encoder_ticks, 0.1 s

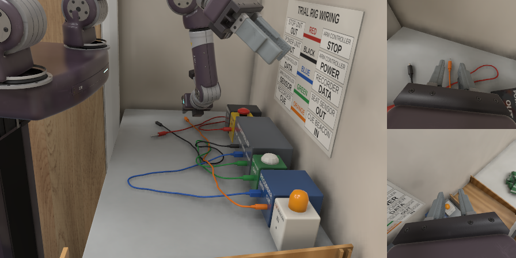R joints -4 -7 36 104 80 -25 119, 536 -252 388, 73 -37 -57, -45 -89 0, 34. L joints 1 50 48 72 114 -61 167, 358 373 60, -28 79 -55, 95 32 -2, 34. Torso joints 793. Base. Camera 451 -835 483, -6 92 -38, 99 9 6
2008,1969,2461,3227,2962,1765,3398,34,2063,2618,2589,2863,3350,1357,3949,34,793,0,0,2048

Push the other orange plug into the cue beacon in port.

2008,1969,2461,3227,2963,1765,3397,34,2101,2653,2576,2833,3367,1363,3942,34,793,0,0,2048
